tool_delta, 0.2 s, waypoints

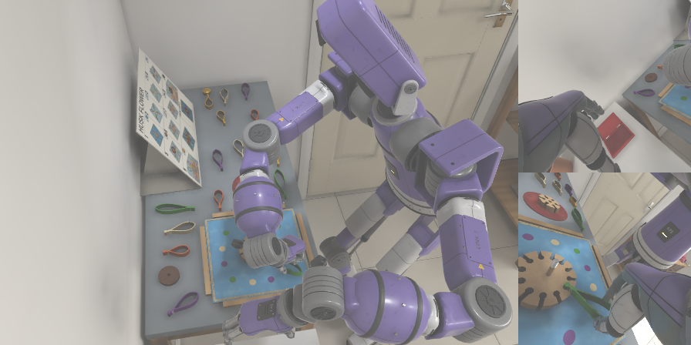R 71 1068 649, 9 99 -6, 60 0 80, 13, tips 15 29 124, 15 68 125, 7 45 63, -10 43 56. L -2 886 388, 0 100 -1, 100 0 -7, 96, tips 15 12 123, 21 -106 124, 4 -106 125, -13 -107 122. Base. Camera 1106, 0 74 68, 100 1 0

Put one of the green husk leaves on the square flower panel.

R500500510500508500487t500508498i501492498m500500500r500500500 L500500500 B500500500
